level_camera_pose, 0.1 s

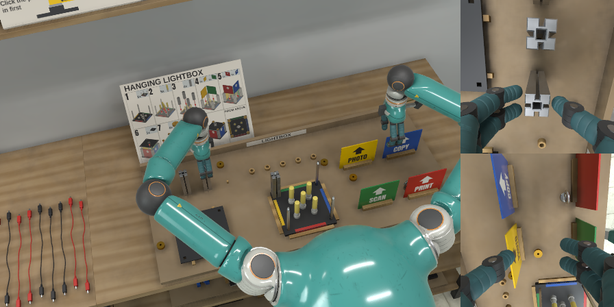R 385 1330 1132, 0 100 0, 19 0 -98, 50, tips 0 -34 146, 12 33 147, -12 33 147. L -196 1425 1108, 0 100 0, -23 0 97, 32, tips 0 25 145, 12 -24 146, -12 -25 147. Base. Camera 1549, -6 77 63, 100 8 0
R596832533500600500519500402050t500500500i500500500m500500500 L451856527500600500477500597032t500500500i500500500m500500500 B500500500

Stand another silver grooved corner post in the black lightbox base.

R596832533500600500519500402051t500501500 L451857527500600500477500597024t500495500i500505500m500505500
